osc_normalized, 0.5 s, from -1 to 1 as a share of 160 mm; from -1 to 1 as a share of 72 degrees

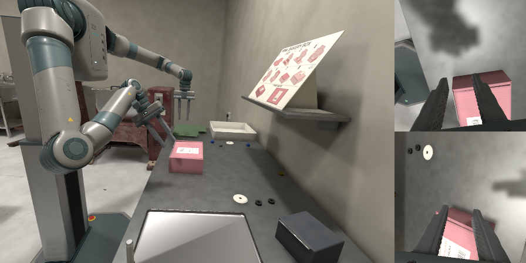R 435 -169 185, 58 -9 -81, -80 12 -59, 40. L 518 229 202, -2 -14 -99, 99 -14 0, 40. Base. Camera 452 -927 461, 13 95 -28, 99 -12 6

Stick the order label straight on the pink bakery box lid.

done
